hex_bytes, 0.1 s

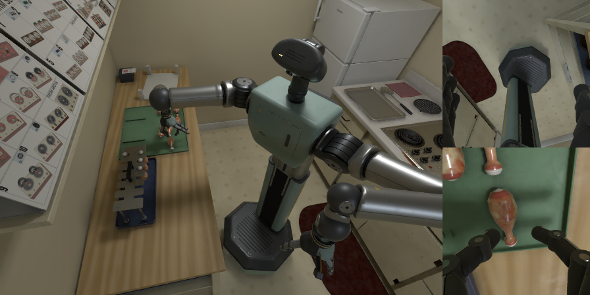R -296 1016 1039, 5 100 0, 98 -5 18, 34, tips 0 -27 145, 23 97 134, 0 25 147, -23 102 129. L 282 775 243, 0 100 0, -95 1 32, 126, tips 0 76 145, 23 -74 147, 0 -74 147, -23 -74 147. Base. Camera 1106, 1 74 68, 100 -1 0

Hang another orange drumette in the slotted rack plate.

7F07F9815800800800BFB80081A8018008008008007E87FF800800800800800800800800800000800800800800800800800800800800800800800800800
